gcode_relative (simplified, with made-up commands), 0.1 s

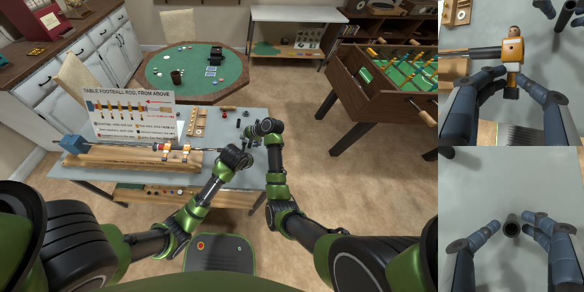R 639 -138 828, 25 -7 -97, -26 -97 0, 33, tips 0 -25 145, 12 24 147, -12 24 147. L 500 -44 881, 55 23 -81, -4 -95 -30, 12, tips 0 15 145, 12 -15 147, -12 -13 146. Base. Camera 106 4 1543, 57 4 -82, 6 -100 0

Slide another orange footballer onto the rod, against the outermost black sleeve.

T1 G91 G1 X0.0 Y0.0 Z0.0 A0.0 B0.0 C0.0 S32.3
T2 G91 G1 X-0.1 Y14.9 Z-0.3 A0.0 B0.0 C0.0 S0.1
